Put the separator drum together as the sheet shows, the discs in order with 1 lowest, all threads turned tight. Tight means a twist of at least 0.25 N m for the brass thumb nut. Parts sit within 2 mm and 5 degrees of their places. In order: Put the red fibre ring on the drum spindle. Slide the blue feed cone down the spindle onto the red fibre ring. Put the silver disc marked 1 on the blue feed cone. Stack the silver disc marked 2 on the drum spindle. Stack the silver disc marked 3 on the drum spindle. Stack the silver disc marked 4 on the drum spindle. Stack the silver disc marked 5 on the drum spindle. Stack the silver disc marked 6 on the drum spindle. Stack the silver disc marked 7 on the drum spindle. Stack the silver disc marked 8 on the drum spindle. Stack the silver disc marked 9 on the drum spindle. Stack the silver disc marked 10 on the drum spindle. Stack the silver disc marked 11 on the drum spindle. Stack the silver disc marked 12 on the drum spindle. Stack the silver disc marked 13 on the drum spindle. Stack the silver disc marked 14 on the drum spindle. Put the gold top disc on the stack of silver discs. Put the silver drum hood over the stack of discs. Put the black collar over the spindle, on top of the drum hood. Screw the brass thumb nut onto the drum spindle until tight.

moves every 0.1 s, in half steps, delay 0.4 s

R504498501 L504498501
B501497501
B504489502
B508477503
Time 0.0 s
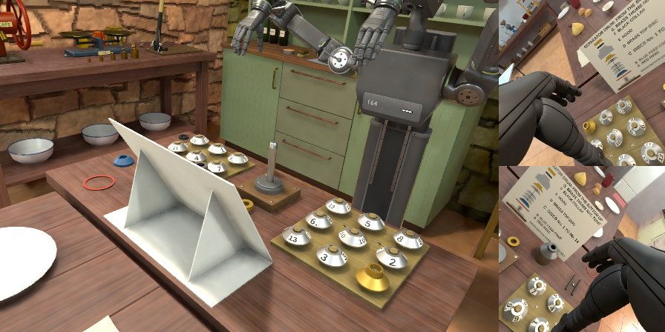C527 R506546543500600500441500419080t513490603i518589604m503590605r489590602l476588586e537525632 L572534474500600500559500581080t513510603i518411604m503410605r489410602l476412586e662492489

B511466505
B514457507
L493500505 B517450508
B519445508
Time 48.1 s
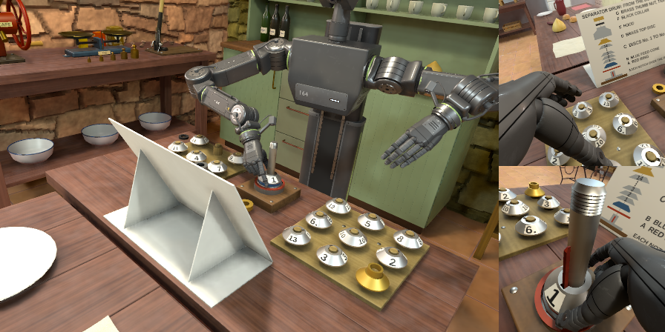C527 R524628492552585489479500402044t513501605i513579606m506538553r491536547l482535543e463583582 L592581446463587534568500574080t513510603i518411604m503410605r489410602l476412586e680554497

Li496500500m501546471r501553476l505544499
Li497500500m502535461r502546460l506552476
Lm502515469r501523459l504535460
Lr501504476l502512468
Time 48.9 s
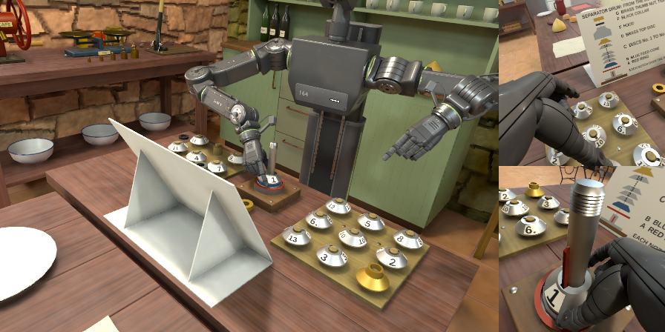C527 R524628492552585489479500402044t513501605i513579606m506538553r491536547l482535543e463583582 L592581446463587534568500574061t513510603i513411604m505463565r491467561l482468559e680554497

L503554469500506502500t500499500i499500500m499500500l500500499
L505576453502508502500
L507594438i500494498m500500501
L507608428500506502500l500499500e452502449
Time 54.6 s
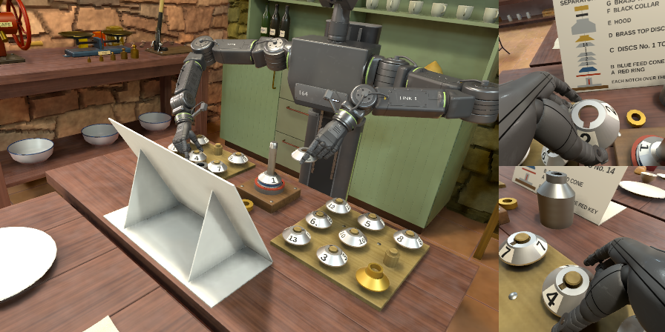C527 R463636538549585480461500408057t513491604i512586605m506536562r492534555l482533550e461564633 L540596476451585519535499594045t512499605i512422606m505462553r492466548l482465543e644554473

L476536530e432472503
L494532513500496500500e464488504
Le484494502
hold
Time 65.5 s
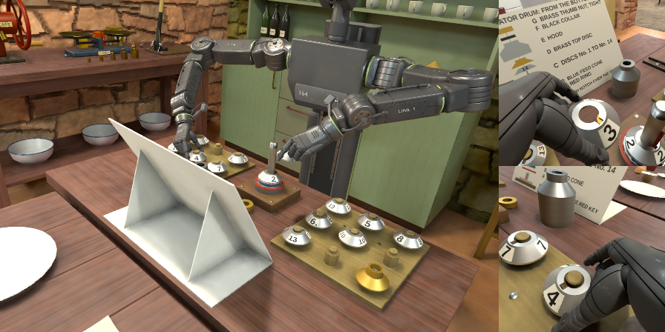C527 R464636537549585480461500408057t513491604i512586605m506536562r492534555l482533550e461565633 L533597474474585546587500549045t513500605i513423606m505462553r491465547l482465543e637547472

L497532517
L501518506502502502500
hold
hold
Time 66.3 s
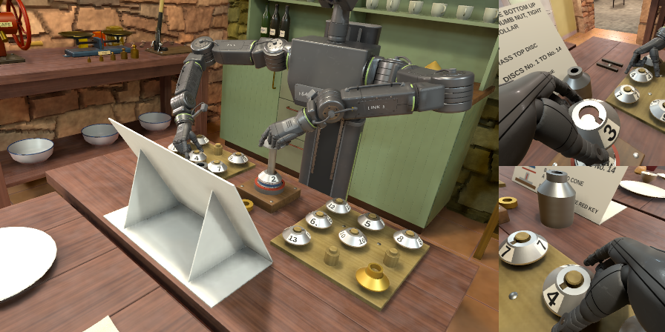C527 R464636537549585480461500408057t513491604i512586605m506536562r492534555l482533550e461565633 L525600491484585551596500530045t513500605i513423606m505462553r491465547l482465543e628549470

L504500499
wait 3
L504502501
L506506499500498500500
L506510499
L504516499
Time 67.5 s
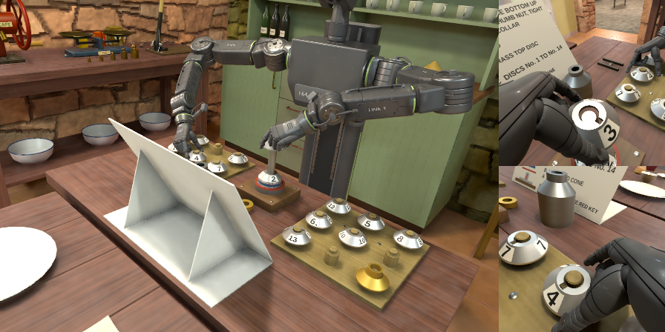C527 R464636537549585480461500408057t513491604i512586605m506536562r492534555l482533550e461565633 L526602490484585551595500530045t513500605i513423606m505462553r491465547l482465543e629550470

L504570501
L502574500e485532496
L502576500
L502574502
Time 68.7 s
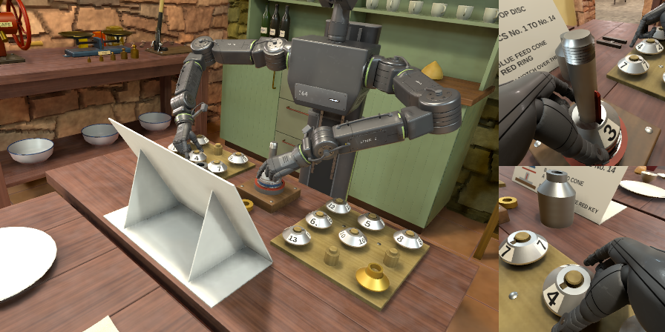C527 R464636537549585480461500408057t513491604i512586605m506536562r492534555l482533550e461565633 L526626490484585551595500530045t513500605i513423606m505462553r491465547l482465543e625562470

R508498497500502500500t500513501i500489501 L502502502t500501500i500501500
Rt500504501i500496501 Li500499500
Rt500505501i500497501m500500499r500500499l500500499 Lt500501500i500498500
Rt500509501i500492501m500500497r500500497l501500498 Lt500501500i500498500
Rt500512501i500490501 L504498499t500502500i500497500
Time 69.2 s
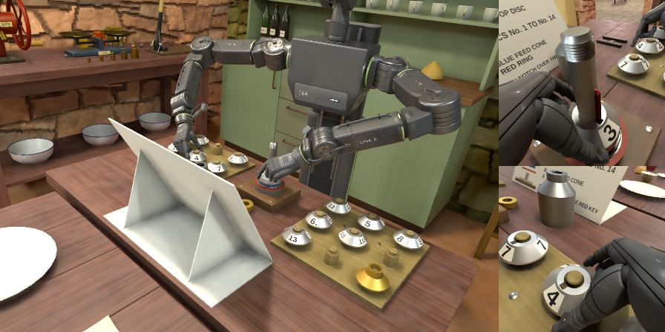C527 R464636537549585480461500408047t513498605i512580606m506536562r492534555l482533550e461565633 L526626490484585551595500530046t512501605i513422606m505462553r491465547l482465543e625562470

Rm500500497l501500498 L506494489t500505499i500495499m500501504r500501503l500500502
R502498502m500500497r500500498l501500498 L511488478t500505499i500495499m500500505l500501502
R502488502r500500498 L515474465i500496499m500500505r500501506l501502505
R502474502t500512501m500500497r500500498l500500498 L519462455500498500500i500497499m500500505l500501503
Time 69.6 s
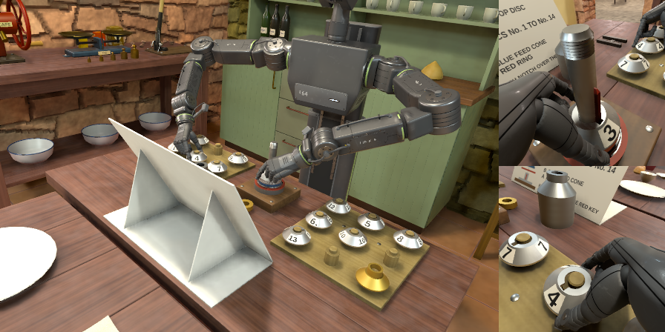C527 R464636537549585479461500408045t513499605i512578607m506536559r492534553l482533548e461565633 L526626490484585551595500530050t512503605i513419606m505462553r491465547l482465543e625562470

R502450500 L538456446500490500500t500501500m500501504
R506430499i501494500m500500498r500500498l500500498 L559460438500482500500m500501503r500500502l500500501e564478508
R517416491500498500500 L591470433500474500500m500500502r500500502l501500501e594478518
R533410479500494500500 L615482432500470500500l501500501e611482527
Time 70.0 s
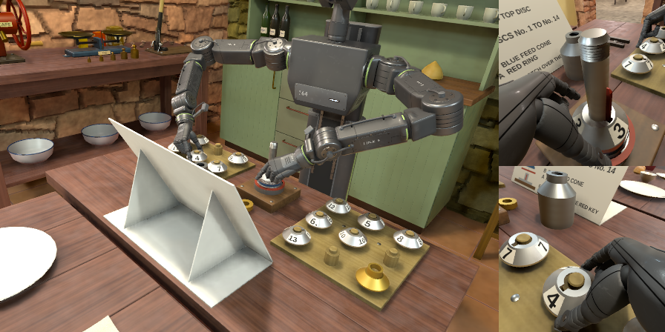C527 R464634537549585479461500408045t513499605i512577607m506536556r492534551l483533546e462565634 L527623485484585551595500531057t512508604i513413605m505463559r492466553l482467547e628562470

R555408461500492500500m500501499r500501498l500501499 L633494433500470500500l500500501e628492541
R575408446500492500500 L640502438500470500500l500500501e625500549
R589410434500492500500 L645510441500470500500l500500501e625502560
R598416428498492500500e476504435 L645516445500468500500
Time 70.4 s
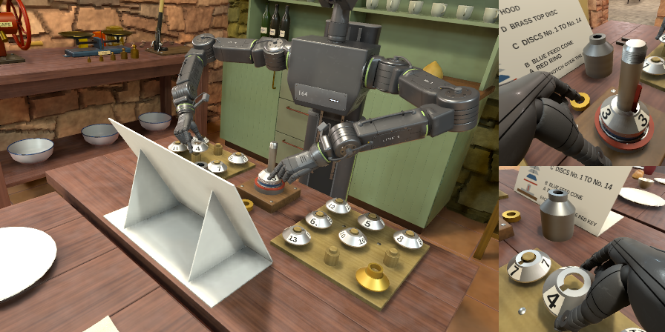C527 R466623536549585480461500408045t513499605i513577607m506536554r492533549l482533544e462562636 L539618475478585548591500542057t512509604i513415605m505463562r492466555l482467548e641559472

R603424423498492500500e473504419 L646522447500468500500l500500501
R607432423498492500500 L646530449500468500500
R611438420500492498500 L645538453500470498500
R613444420500492498500 L639548456500470498500
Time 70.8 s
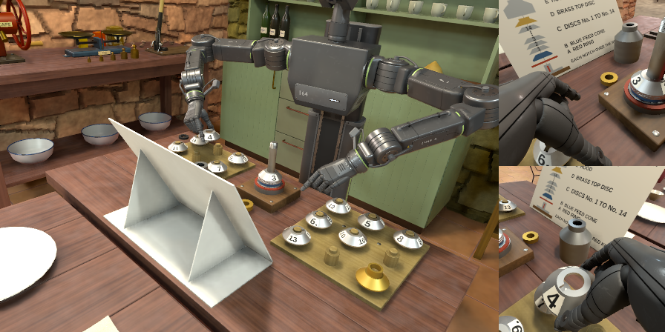C527 R478609526550585482466501406046t513499605i513577607m506537553r492534548l482534543e460562630 L560619465470585544583500556057t512509604i513415605m505463562r492466555l482467549e661559481

R615450417500492500500 L618556464500470498500
R614458415498492500500e498502357 L591562472500470500500
R616468415498492500500 L558560483500478500500
R614476415498492500500t502513501m500501499r500501499l500501499 L531550491
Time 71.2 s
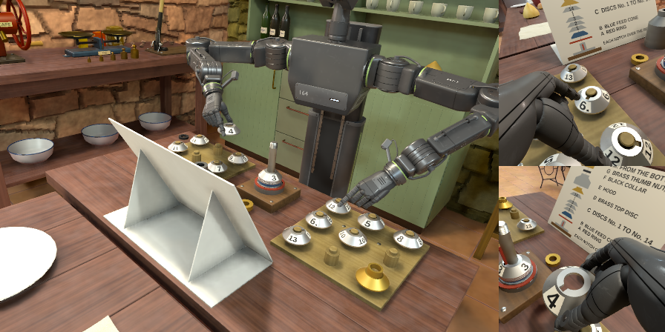C527 R495599514551585485470501405046t512499605i513577607m506537553r492534548l482534543e456563614 L583624456463584538572500570057t512509604i513414605m505463562r492466555l482467550e675561492

R606494425498492498500 L514534498500494498500
R588512438498492498500 L504518501
R559532461
R531542481
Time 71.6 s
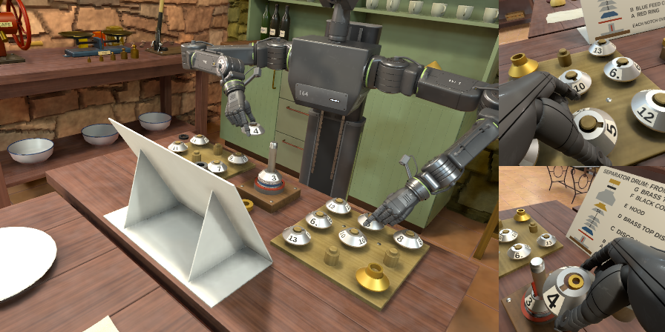C527 R513594500551585487475501403046t513499605i513577607m506537553r492535547l482534543e456564592 L594634452458584533562500578057t512509604i513414605m505463562r492466555l482467550e679562496

R512534496
R502520502500500500500
hold
hold
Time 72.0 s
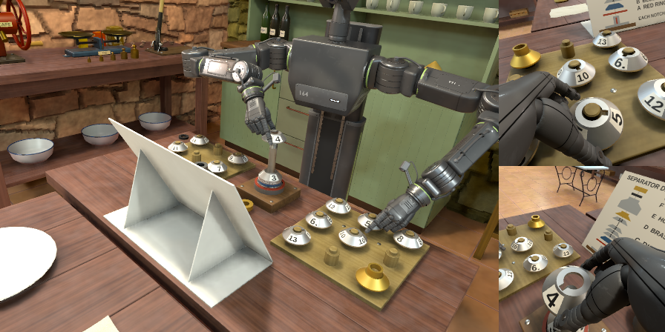C527 R525598491552585488478500402046t514499605i513577607m506538553r492535547l482535543e459567579 L595636452458585533561500579057t512509604i513414605m505463562r492466555l482467550e678562496

Rt499512501r499501500
hold
hold
hold
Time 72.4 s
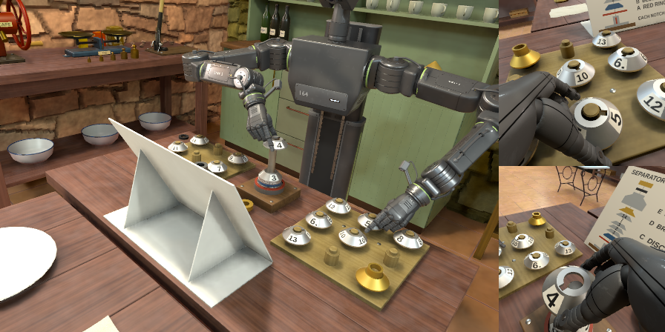C527 R525600491552585489478500402046t514499605i513577607m506538553r492535547l482535543e460569578 L594636452458585533561500579057t512509604i513414605m505463562r492466555l482467550e678562496

R497500505 L499498504
L497498505
R497500505
hold
hold
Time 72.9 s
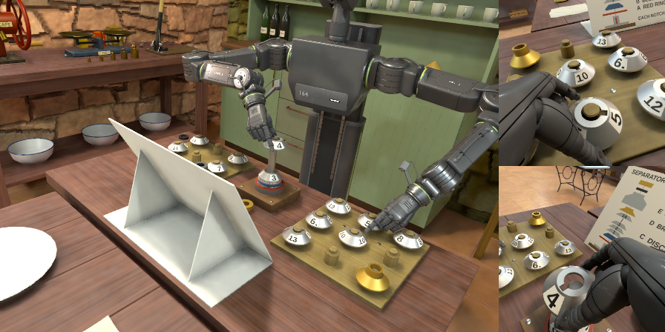C527 R525600491552585489478500402046t513499605i513577607m506538553r491536547l482535543e460569578 L594636452458585533561500579057t512509604i513414605m505463562r492466555l482467550e678562496

hold
R497502505t501512501i499494500
R497504505500502500500
R497510505
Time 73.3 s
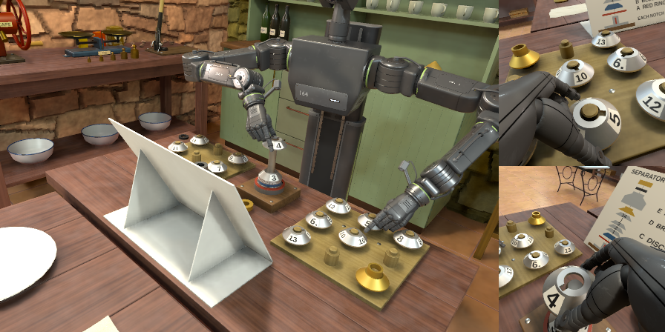C527 R524600491552585489478500402046t513499605i513577607m506538553r491536547l482535543e460569579 L594636452458585533561500579057t512509604i513414605m505463562r492466555l482467550e678562496

R498516502
R498524502
R498532502e501512504
R498546502e502514502
R498558502e503526506
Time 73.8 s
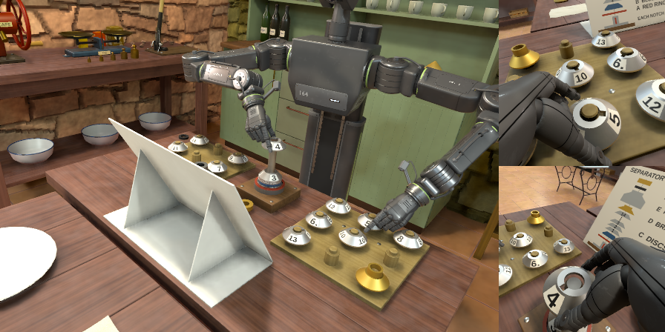C527 R524602492552585488477500403046t513499605i512577607m506538553r491536547l482535543e460569579 L594636452458585533561500579057t512509604i513414605m505463562r492466555l482467550e678562496

R499566504e505532505
R499570504
R499572504
R500568502
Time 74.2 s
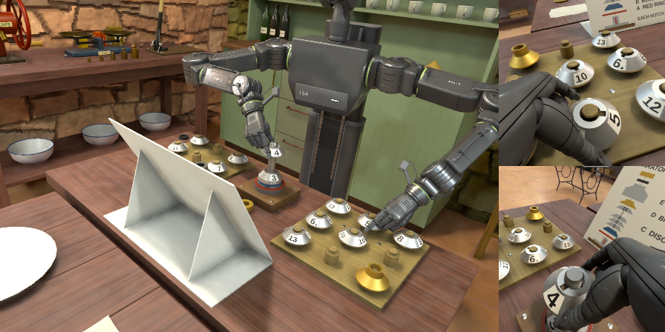C527 R524608492552585488477500403046t513499605i512577607m506538553r491536547l482535543e460572580 L594636452458585533561500579057t512509604i513414605m505463562r492466555l482467550e678562496

R498556502
R501540504t499513501i501494501
R501522504
hold
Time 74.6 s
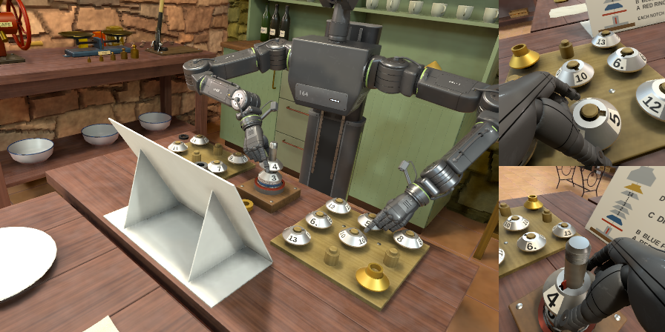C527 R524620492552585488477501403046t513499605i512577607m506538553r491536547l482535543e461578581 L594636452458585533561500579057t512509604i513414605m505463562r492466555l482467550e678562496

hold
R498500502
R498500502
hold
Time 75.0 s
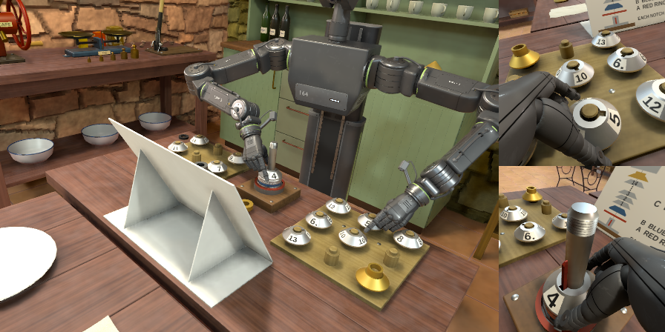C527 R524624492552585488477500403046t513499605i513578607m506538553r491536547l482535543e462581581 L594636452458585533561500579057t512509604i513414605m505463562r492466555l482467550e678562496

Rt500509501i500495501 Lt500495501i500503501
R500500502t500503500i500499500 L497496505t500490501i500508501
Rt500499500i500501500 L495496505498498500500t500492501
R500500502t500499500i500501500 L495496505t500495501i500504501m500500499r500500499l501500499
Rt500498500i500502499 Lt500492501i500507501m500500497r500500497l501500498
Rt500498500i500502499 Lt500490501i500510501
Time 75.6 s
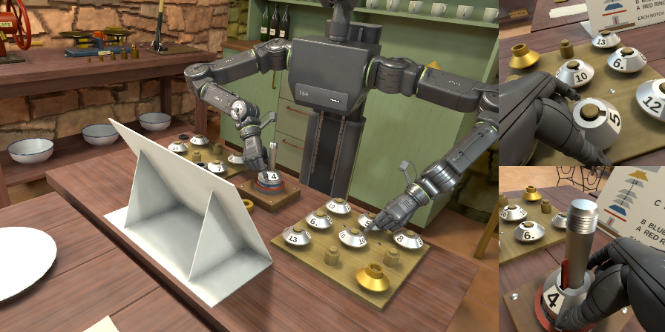C527 R524624492552585488477500403047t513499605i513578607m506538553r491536547l482535543e462581581 L594636453458585533561500579047t512502605i513420606m505463562r492466555l482467550e678562496

R496498503i500503499 Lm500500497l501500498
R489496506 Lt501490501m500500497r500500498l500500498
R477490508i500504499 L498496502i501510501r500500498
R463474512 L498486502m500500497r500500498l500500498
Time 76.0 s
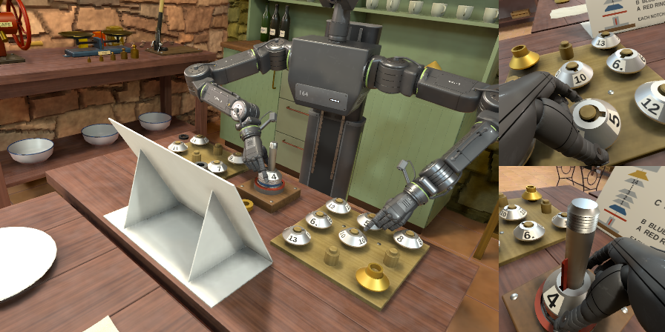C527 R524625492552585488477500403049t513496605i513578607m506538553r491536547l482535543e462581581 L593636453458585532561500580045t512500605i513422606m505463560r492466553l482467548e678562496

R450460516t500499500 L498472502r500500498
R437456524500498500500t500497499i500505499m500499504r500500501l500499501 L501450504
R423460536500496500500t500497499i500506498m500500505r500498505l500498504e475450561 L497432505500502500500m500500498r500500498l500499498
R407474553500494500500t500497499i500506498m500500505r500499504l500499503e476454581 L483418511500516500500
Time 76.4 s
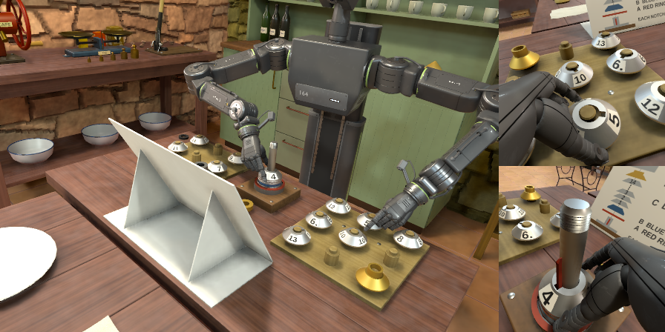C527 R521623492552585488477500403051t512495605i513579607m506538553r491536547l482535543e461579583 L593636453458585532561500580044t512500605i513422606m505463557r492466551l482467546e678562496

R395490569500494500500m500500505r501498504l501499505e480460596 L465410520500532500500
R389508580498492500500i500505499r500499504e487470609 L438406534500544500500i500510501m500499499r500499499l500499499
R390524588t500499500m500499504r500499504l501500503e494478608 L414404546500550500500
R394542589500494500500r500500503 L395410555500552500500
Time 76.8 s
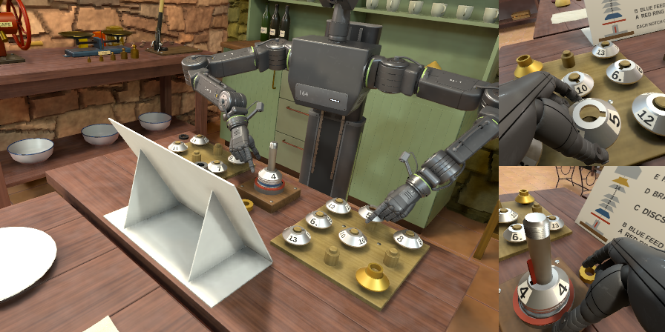C527 R508617498552585489479500402055t513492604i513583606m506538558r491535551l481533546e457572592 L592625453459585533563500577044t513500605i513422606m505463554r492466549l482466544e680561498

R404556586500494500500l500500501 L386416560500552500500
R424570570500492500500 L381424565500552500500r500499499e418478428
R445576551500492500500 L379432567500552500500e406474428
R468568531 L375438568502552502500e391474426
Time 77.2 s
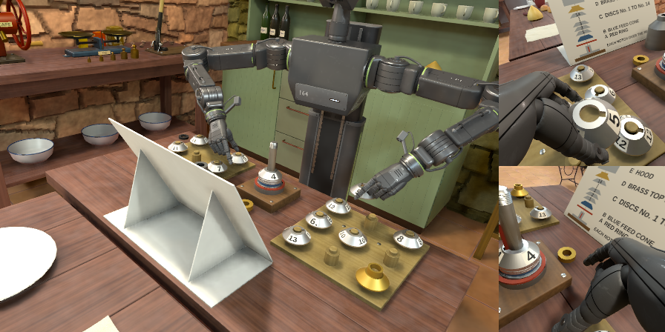C527 R493620510552585490482500402058t512491604i513587604m506537562r492533555l482533549e456569608 L582612459468585542579500561045t513500605i513422606m505462553r492466548l482465543e676559493

R484556517 L373446570502552502500e380478430
R495534507 L369452571500554502500e369482435
L368458573500552502500e356482443
R500506502 L366466575500552500500
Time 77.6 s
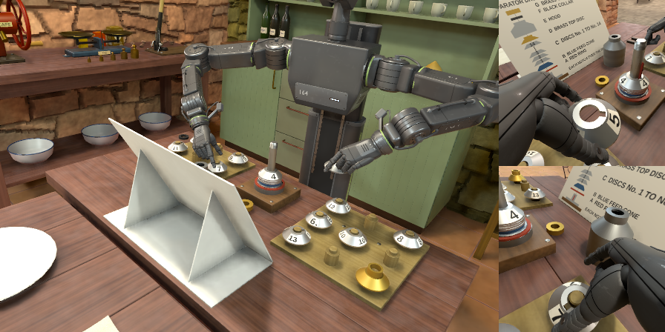C527 R483631519553584492486500401058t512491604i513588604m506537562r492534555l482533550e457570616 L563601469481585549593500536045t513500605i513422606m505462553r492465547l482465543e662556482

L368476575500552500500
L381494569500552500500
L402512558500550502500
L437532538500536502500e400524497
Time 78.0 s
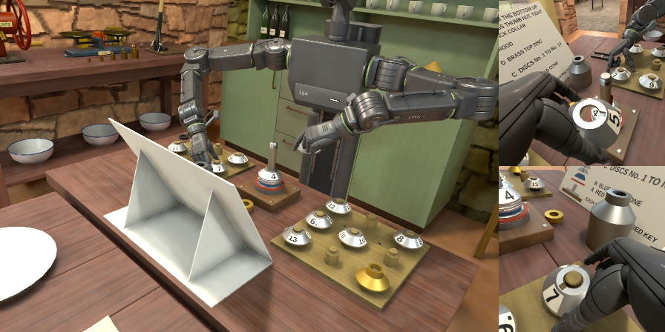C527 R482636520553585493486500401058t512491604i513588604m506537562r492534555l482533550e457572615 L543595480496585553600500508045t513500605i513422606m505462553r492465547l482465543e641553472

L467542521
L489534510
hold
hold
